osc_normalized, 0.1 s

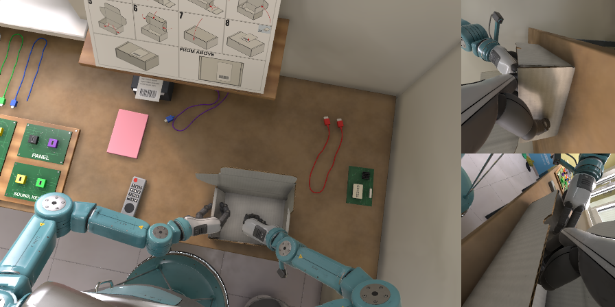R 377 -274 16, 37 -7 -93, 19 98 0, 0, tips 11 39 122, 22 45 121, 4 49 125. L 398 -143 39, 69 -12 -71, 6 99 -11, 17, tips 15 -33 123, 21 -67 125, 4 -63 125. Base. Camera 292 -204 1286, 22 3 -98, 14 -99 0

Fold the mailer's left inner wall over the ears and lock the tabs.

[0.000, 0.000, 0.000, 0.000, 0.000, 0.000, 1.00, 0.000, 0.000, 0.000, 0.000, 0.000, 0.000, 0.000, 0.000, 0.000, -0.001, 0.002, 0.010, -0.031, -0.003, -0.026, 0.96, 0.000, -0.008, -0.003, 0.000, 0.012, -0.002, 0.000, 0.000, 0.000, 0.000, 0.000, 0.000]
